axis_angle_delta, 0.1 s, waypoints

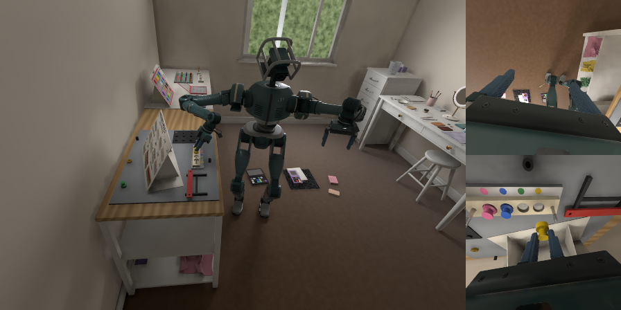R 392 -393 129, 24 -43 -87, 87 49 0, 20. L 478 328 318, 0 0 -100, 0 -100 0, 110. Base. Camera 1486 -84 906, -81 -7 -59, -13 99 7

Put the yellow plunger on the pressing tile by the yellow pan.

right position: -0.1 -0.1 -2.9; rotation: 0.41 0.46 -0.79 0.2; gripper: 1.5
left position: 0.0 0.0 0.0
base: 0.0 0.0 0.0
